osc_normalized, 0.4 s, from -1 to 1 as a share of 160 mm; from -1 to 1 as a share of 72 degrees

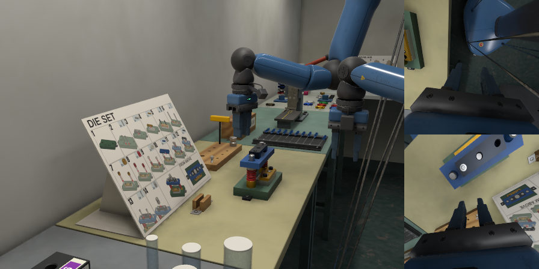R 464 -65 149, 0 0 -100, 61 79 0, 28. L 183 88 132, 0 0 -100, -96 29 0, 44. Base. Camera 440 1158 450, 12 -96 -25, -99 -12 0

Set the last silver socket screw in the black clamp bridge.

[0.443, -0.333, -0.252, -0.001, -0.003, 0.407, 0.41, 0.000, 0.000, 0.000, 0.000, 0.000, 0.000, 0.07, 0.000, 0.000, 0.000]
